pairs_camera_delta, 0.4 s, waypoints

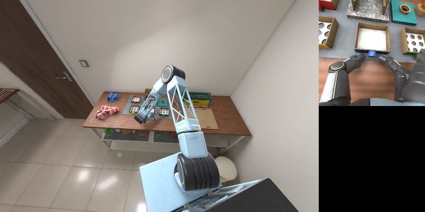R -126 104 1198, 14 0 99, 99 2 -14, 34, tips 0 -30 176, 30 125 157, 0 27 178, -30 125 156. Camera 1780, 0 -67 -74

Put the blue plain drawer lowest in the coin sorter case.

position x=+2 y=+0 z=+9 rotation rx=+0.0 ry=-0.1 rz=+0.0 grip=-14 thumb thumb_x=+0 thumb_y=+6 thumb_z=+0 index index_x=+0 index_y=+0 index_z=+0 middle middle_x=+0 middle_y=-8 middle_z=+0 ring ring_x=+0 ring_y=+1 ring_z=+0
